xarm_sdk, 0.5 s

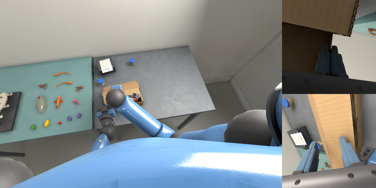R 447 48 205, 52 0 -86, -86 -1 -52, 46. L 465 143 113, 96 3 -28, -4 100 -3, 6. Base. Camera 92 -10 892, 43 -8 -90, -18 -98 0
right.set_servo_cartesian([447.3, 47.9, 205.1, -148.8, -0.5, -89.6])
right.set_gripper_position(412)
left.set_servo_cartesian([465.1, 143.0, 113.2, -174.5, 73.8, -172.4])
left.set_gripper_position(58)
base.move(0.0, 0.0, 0.0)

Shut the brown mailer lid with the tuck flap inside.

right.set_servo_cartesian([446.3, 47.1, 194.7, -147.7, -0.2, -89.6])
right.set_gripper_position(419)
left.set_servo_cartesian([460.7, 140.1, 117.5, -174.7, 73.9, -173.3])
left.set_gripper_position(195)
